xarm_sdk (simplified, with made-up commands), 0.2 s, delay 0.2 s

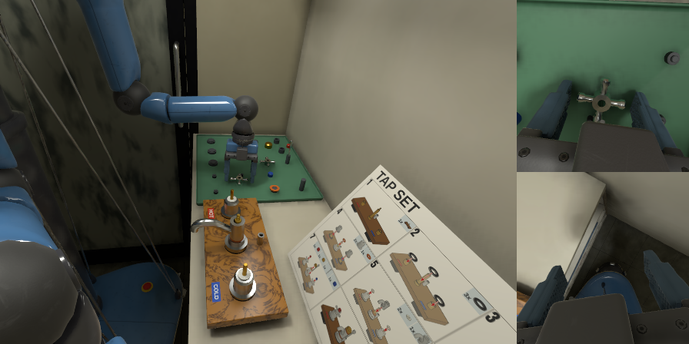R 344 -463 132, 18 -16 -97, -68 -73 0, 94. L 443 173 28, 0 -16 -99, -100 -2 0, 72. Base. Camera 433 -507 511, 8 83 -56, 99 -2 11
right.set_servo_cartesian([343.9, -462.8, 132.4, -179.7, -14.3, -42.9])
right.set_gripper_position(850)
left.set_servo_cartesian([442.7, 172.9, 28.4, 179.8, -9.3, -89.0])
left.set_gripper_position(654)
base.move(0.0, 0.0, 0.0)

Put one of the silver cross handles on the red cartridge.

right.set_servo_cartesian([343.7, -462.8, 132.5, -179.7, -14.3, -42.9])
left.set_servo_cartesian([443.0, 172.9, 19.4, 179.8, -9.3, -88.5])
left.set_gripper_position(446)
base.move(-0.1, 0.1, 0.0)
